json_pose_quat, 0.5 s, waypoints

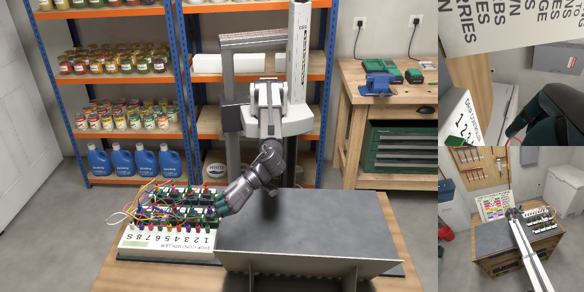R 833 -325 144, -23 -78 -58, 93 -35 10, 8, tips 15 29 122, 15 67 123, 6 36 87, -9 31 78, -18 32 70. Base. Camera 1678 -335 925, -84 4 -54, 9 99 -7
{"arm": {"position": [0.833, -0.325, 0.144], "rotation": [0.295, 0.743, 0.488, -0.350], "gripper": 0.008, "thumb": [0.015, 0.029, 0.122], "index": [0.015, 0.067, 0.123], "middle": [0.006, 0.036, 0.087], "ring": [-0.009, 0.031, 0.078], "little": [-0.018, 0.032, 0.070]}, "base": [0.000, 0.000, 0.000]}

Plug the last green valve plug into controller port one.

{"arm": {"position": [0.843, -0.288, 0.251], "rotation": [0.295, 0.743, 0.488, -0.351], "thumb": [0.015, 0.028, 0.122], "middle": [0.006, 0.036, 0.086], "ring": [-0.008, 0.031, 0.077], "little": [-0.018, 0.032, 0.071]}}
